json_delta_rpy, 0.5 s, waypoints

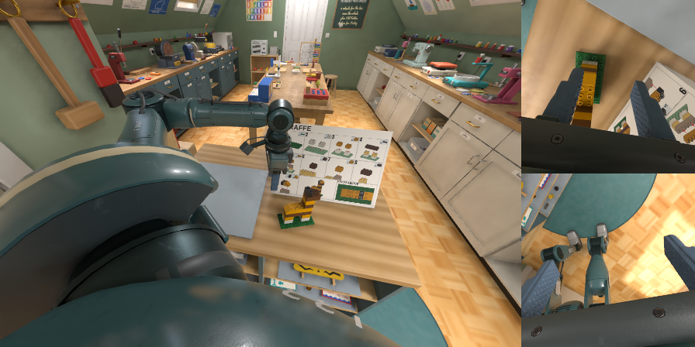R 379 -263 316, 0 0 -100, 0 -100 0, 110. L 365 346 196, -2 3 -100, 59 81 2, 50. Base. Head 50 41. Camera 83 65 570, 48 58 -66, 77 -64 0

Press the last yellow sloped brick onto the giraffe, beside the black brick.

{"right": {"position": {"x": 0.0, "y": 0.1, "z": 0.0}}, "left": {"position": {"x": -134.7, "y": 131.0, "z": -39.0}, "rotation": {"roll": 2.6, "pitch": 3.0, "yaw": -8.8}}, "base": {"forward": 0.1, "left": -0.1, "turn_left": 0.0}, "head": {"pan": -0.2, "tilt": 0.0}}
